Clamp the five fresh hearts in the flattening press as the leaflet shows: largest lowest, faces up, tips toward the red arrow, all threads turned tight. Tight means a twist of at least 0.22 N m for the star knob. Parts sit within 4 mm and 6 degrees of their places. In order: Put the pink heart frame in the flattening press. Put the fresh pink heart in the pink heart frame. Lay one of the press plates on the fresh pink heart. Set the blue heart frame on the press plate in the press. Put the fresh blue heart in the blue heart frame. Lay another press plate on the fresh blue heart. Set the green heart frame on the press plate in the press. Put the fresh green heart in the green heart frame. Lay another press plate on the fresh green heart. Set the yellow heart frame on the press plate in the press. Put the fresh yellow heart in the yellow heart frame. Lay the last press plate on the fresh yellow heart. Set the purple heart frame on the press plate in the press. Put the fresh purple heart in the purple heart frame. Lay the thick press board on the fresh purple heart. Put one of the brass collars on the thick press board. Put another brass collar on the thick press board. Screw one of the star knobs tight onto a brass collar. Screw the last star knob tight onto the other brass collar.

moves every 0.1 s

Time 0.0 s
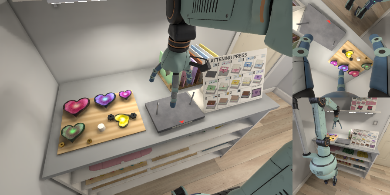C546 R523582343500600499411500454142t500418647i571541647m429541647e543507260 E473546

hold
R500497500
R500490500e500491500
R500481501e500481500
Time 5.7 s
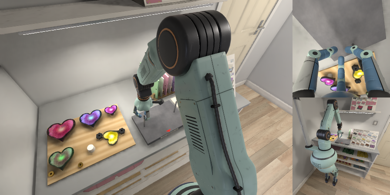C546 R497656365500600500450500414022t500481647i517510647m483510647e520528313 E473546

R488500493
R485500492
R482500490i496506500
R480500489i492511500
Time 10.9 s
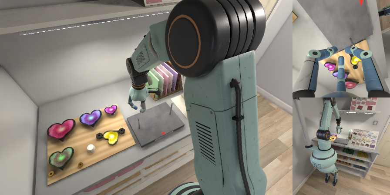C546 R493635364500600500443500418023t500480647i516510647m483510647e523520302 E473546

R510485526501526502500t500497500
R512483531501533503500
R514482533501536503500
R514483534500536503500
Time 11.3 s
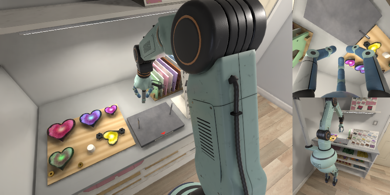C546 R498627377497600502412498452029t500477647i520511647m480511647e526521306 E473546

R514487535500536504500
R514490536500536504500
R514492536500536504500
R514494535499536505500
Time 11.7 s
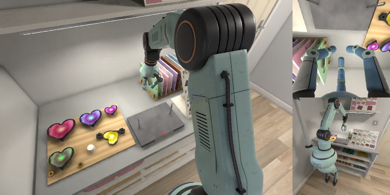C546 R503623391493600504400493499030t500477647i520512647m480511647e529525313 E473546

R513496533499536505500
R513497533499536505500
R513498532499536506500
R513499532499535506500
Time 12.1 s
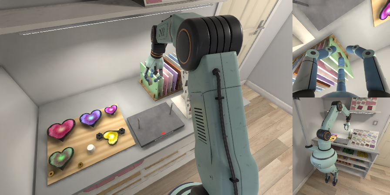C546 R509621408488599507419486557030t500477647i520512647m480511647e531532322 E473546

R513500532499536506500
R512500531499536506500
R512500530499535506500
R512500530499536506500
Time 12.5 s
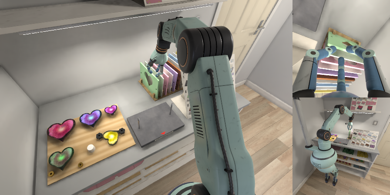C546 R514621420485598512456483588030t500477647i520512647m480511647e534540330 E473546

R512500530499536506500
R511500530499536506500
R511501528499536506500
R511501527499536507500
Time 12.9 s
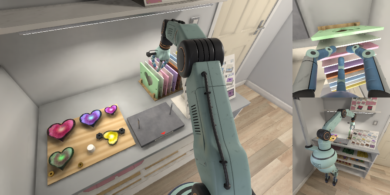C546 R520621435485597518518484597030t500477647i520512647m480511647e536550337 E473546

R509500524498535508500
R508500521498535508500
R506500515499535509500
R504500510499534509500
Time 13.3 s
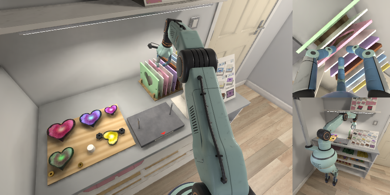C546 R524621444485596524566492574030t500477647i520512647m480511647e538559342 E473546

R502500506499527507500
R501500504499519505500
R500500502500510503500
R500500501
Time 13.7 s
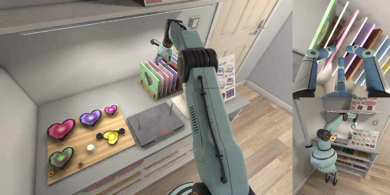C546 R524621446485595527586500551030t500477647i520512647m480511647e538558342 E473546

R500500500
R500500500500500500500
R500501500
R498508501499500500500
R496515502
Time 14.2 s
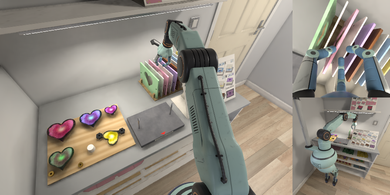C546 R524622446485595527586500550030t500477647i520512647m480511647e538559343 E473546

R496520503
R497520503
R498520502
R499516502500501500500
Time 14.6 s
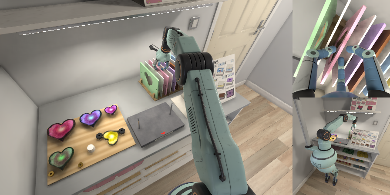C546 R523630447485595526586500550030t500477647i520512647m480511647e537563345 E473546

R499509501
hold
hold
hold
Rt500505500i496497500m505497500
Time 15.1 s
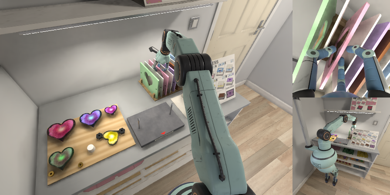C546 R522633448485595526587500550030t500477647i520512647m480511647e537564345 E473546

hold
Rt500505500i495497500m505497500
Rt500505500i495497500m505497500
Rt500505500i495498500m505497500
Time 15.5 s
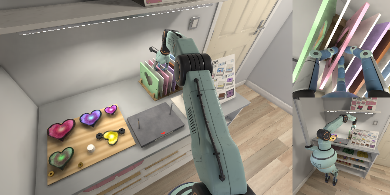C546 R522633448485595526587500550018t500483647i515508647m485508647e537564345 E473546

Rt500505500i495497500m505497500
Rt500505500i495497500m506497500
Rt500500499i495497499m501499499
Ri494496499
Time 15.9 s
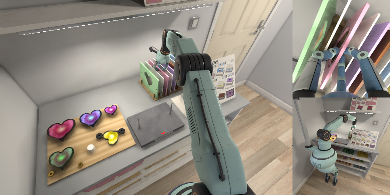C546 R522633448485595526587500550010t500486648i511507648m490507648e537564345 E473546

Ri494496499
Rt500513495i488493493m514491493
Rt500524488i478487482m526485482
Rt500530481i472482472m532481472
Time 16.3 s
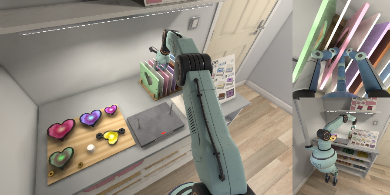C546 R522633448485595526587500550004t500486647i506505647m493505646e537564345 E473546

Rt500528482i473481474m528481474
Ri474481475
Rt500526483m527480475
R501494499
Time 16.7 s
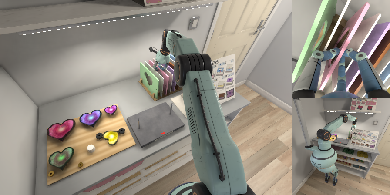C546 R522633448485595526587500550002t500488646i505505645m494505645e537564345 E473546

R502484498
R503476496i475480475
R503472494
R505467491
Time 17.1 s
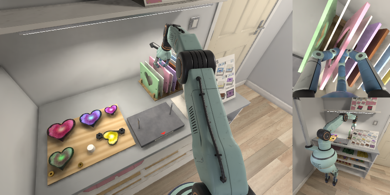C546 R523624446485595526587500550002t500488646i505505645m495505645e538560343 E473546

R508462487499500501500i476480476m526479475
R510457483498500502500
R512452482497500503500
R513449481496501505500
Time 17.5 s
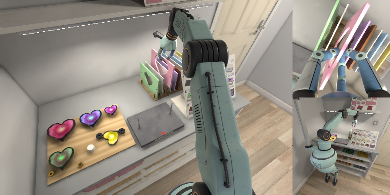C546 R527606439482595524587504550002t500487646i505505645m495505645e541549337 E473546

R513450480496502507500
R514458475494502511500
R515470467493501515500i477479476m525478475
R513484464493503518500
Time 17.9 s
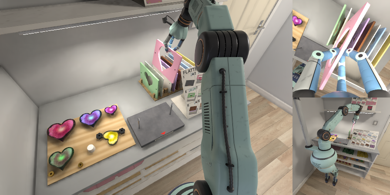C546 R532589430471594519587518547002t500487646i505505645m495505645e547540331 E473546

R507497466494506518500
R501506473495508514500
R497508483497508509500
R496507492498506505500t500528482i477478476m528482474
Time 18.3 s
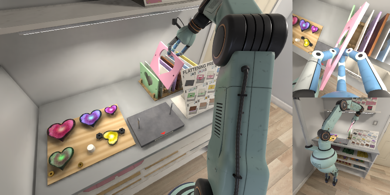C546 R533589416451585517584541535002t500487646i505504645m495505645e550529320 E473546

R498503497i472483473
hold
hold
hold
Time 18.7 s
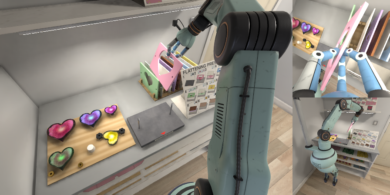C546 R533589416450585517584543533002t500488646i505505645m495506645e550529319 E473546

Rm528481474 B499502500
Rt500527483 B496508500
B492516500
B488524500
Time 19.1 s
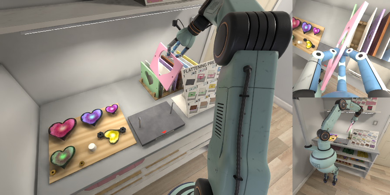C546 R533590415450585517584543533002t500488646i505505645m495506645e550529318 E473546

B486528501
B486529501
B487526500
B490521500
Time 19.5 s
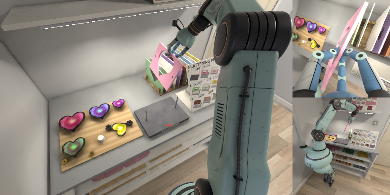C546 R533589416450585517584543533002t500488646i505505645m495506645e551529320 E473546

R501500501500500501500 B493514500
hold
R502501501
hold
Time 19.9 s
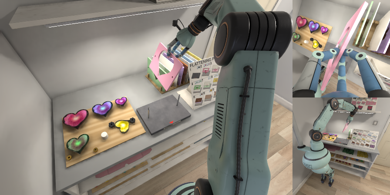C546 R533589416450585517584543533002t500488646i505505645m495506645e551529319 E473546

hold
hold
hold
hold
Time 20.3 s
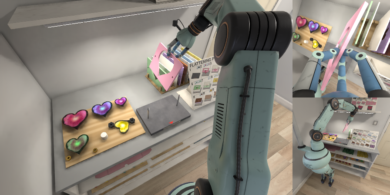C546 R533589416450585517584543533002t500488646i505505645m495506645e551529319 E473546

hold
R503506491499502505500
R506514480498504510500
R511523469497505515500
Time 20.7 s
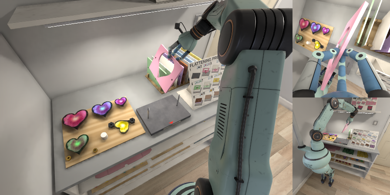C546 R534593411444581518582550530002t500488646i505505645m495506645e552526316 E473546

R514530460496507519500
R515534456495508522500
R514535454496508523500
R514536453497508523500
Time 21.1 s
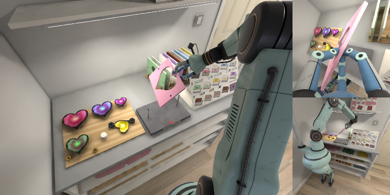C546 R539607393424561522564575517002t500488646i505505645m495506645e558523311 E473546

R514536454497507523500
R514536454498507523500
R514536454499507523500
R513536454499507523500
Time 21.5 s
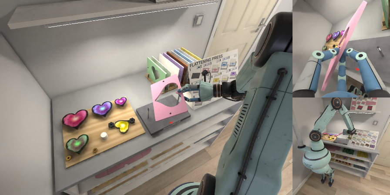C546 R545621373411532531536593510002t500488646i505505645m495506645e571529314 E473546

R512535456500507522500
R510528464500506518500
R506520474500504513500
R502511486500501507500
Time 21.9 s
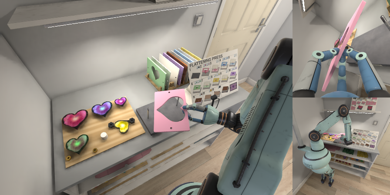C546 R549633357409507541511599508002t500488646i505505645m496506645e588544321 E473546

R500503496
hold
hold
R499502499496501502500
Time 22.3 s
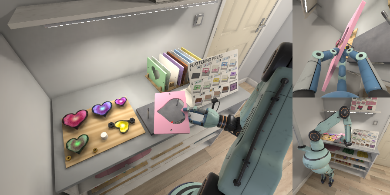C546 R549634356409506540510599507002t500488646i505505645m496506645e589545321 E473546

R497504499492502503500
R496508499491503504500
R496512499492502504500
R497519499494501502500
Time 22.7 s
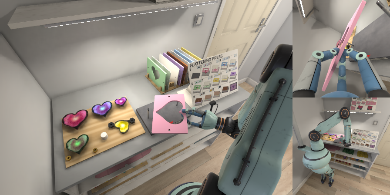C546 R548637356410506543505600495002t500488646i505505645m496506645e590548323 E473546

R498526499497501501500
R499529500
R500529500
R501528500
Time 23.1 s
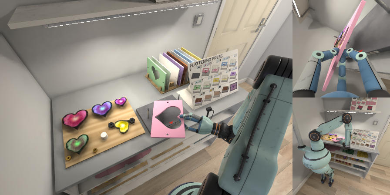C546 R547649356410507543504600492002t500488646i506505645m496506645e593559328 E473546

R500528500
R500522500
R500515500
R500511499
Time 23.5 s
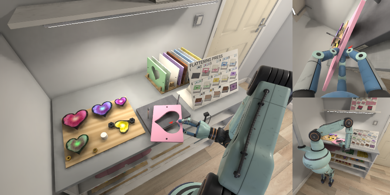C546 R547659356410507543504600492002t500488646i506505645m496506645e596568331 E473546

R500510499
R500510500
R500509500
R500506500
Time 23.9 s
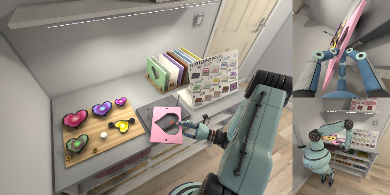C546 R547664356410507543504600492002t500488646i505505645m496506645e597573332 E473546

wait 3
Rt500514493i484490489m515489489
Rt500501500i499500500m501500500
Rt500498500i502501500m498501500
Rt500496500i503502500m497502500
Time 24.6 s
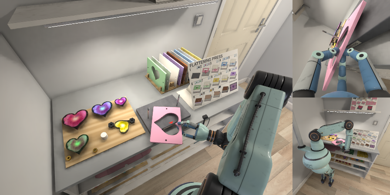C546 R547664356410507543504600492007t500486647i508507646m494508646e597573332 E473546

Rt500493499i507503499m493502499
R500500500t500493500i507502500m491502501
Rt500497500i507502500m489501501
Rm490500501
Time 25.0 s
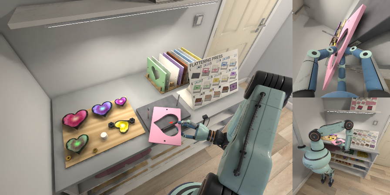C546 R547664356410507543504600492021t500480647i514510646m485511646e597573332 E473546

R500501500m493499501
Rt500501500m495499501
Rm498498500
R501500500499500499500i501499501
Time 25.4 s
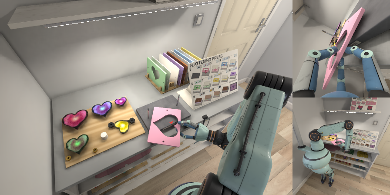C546 R547665356410507543504600492025t500481646i516510646m479511647e597574332 E473546

R506501501m501497500
R513500501m502497500
R517500501m503497500
R517500501m504497499
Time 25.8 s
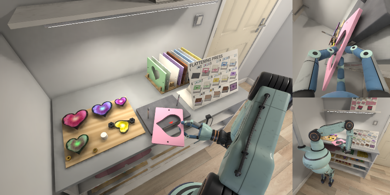C546 R553665356410508543505600492024t500481646i517509647m480510648e599573330 E473546

R512500501
R506499501m503498499
Rm503498499
hold
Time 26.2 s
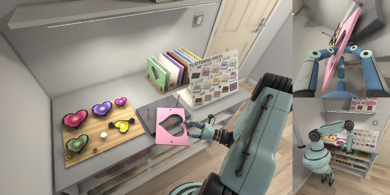C546 R555665357410508543505600492022t500481646i517509647m483509647e601573329 E473546

hold
R509494495501501500500t500488500i510506500m490505499
R516487490501499499500t500476500i520512499m477513498
R510480489501491495500t500470501i529517500m463521497
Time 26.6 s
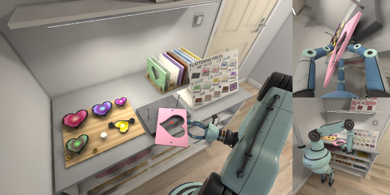C546 R559661354410509542507600493051t500465647i528516647m471517646e603571326 E473546

R496477492502481489500t500472500i526515500m462522495
R484476495503474485500m469517494
R477476496504470483500i510505499m489506499
R475479495507469483500i505502499m505497503
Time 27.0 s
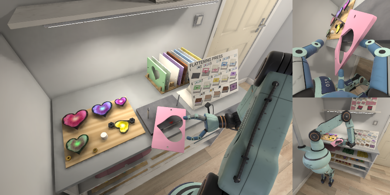C546 R552651350405530505530595506107t500443647i550530647m439535643e591553326 E473546

R474483495510470483500m511494504
R474488495512470484500m510495503
R475491495513470485500i500499500
R475494495514471485500i498499500
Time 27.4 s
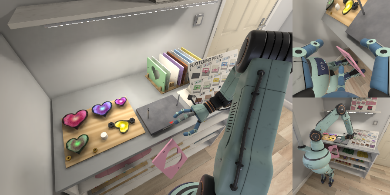C546 R541647346420554473542582540101t500443647i552530646m450529646e571540326 E473546

R475495494515471486500
R475496494516471486500i498499500
R476498494516472486500
R476499493516471487500
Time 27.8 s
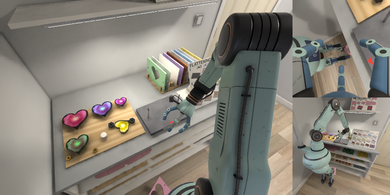C546 R531647343450577460531559574099t500443647i550529646m450529646e553529320 E473546

R476499493516471488500
R477500493517471488500
R478501493518472489500
R479503493519472490500
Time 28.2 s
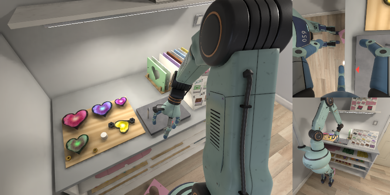C546 R524647341479591465505536593099t500443647i550529646m450529646e538521309 E473546

R482505493519471492500
R487509494519471494500
R492512496519473497500
R495511497516478499500
